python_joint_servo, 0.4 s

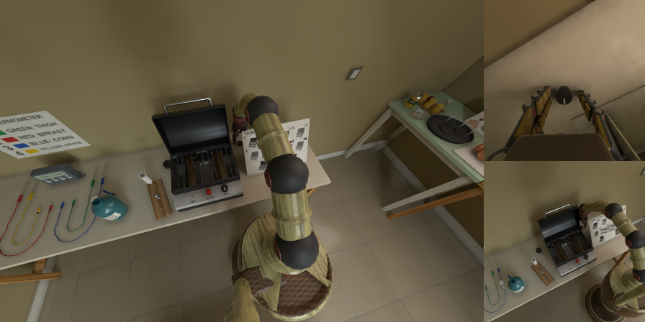R joints 4 47 26 62 0 45 25, 748 -48 30, 0 0 -100, -49 -87 0, 60. Torso joints 325. Base. Camera 47 170 942, 50 -17 -85, -31 -95 0
arm.servo_j([0.068, 0.824, 0.454, 1.074, -0.001, 0.785, 0.442])
arm.gripper.move(0.060)
torso.move(0.325)
base.move(0.000, 0.000, 0.000)

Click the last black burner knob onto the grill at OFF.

arm.servo_j([0.068, 0.826, 0.452, 1.071, -0.002, 0.787, 0.443])
arm.gripper.move(0.015)
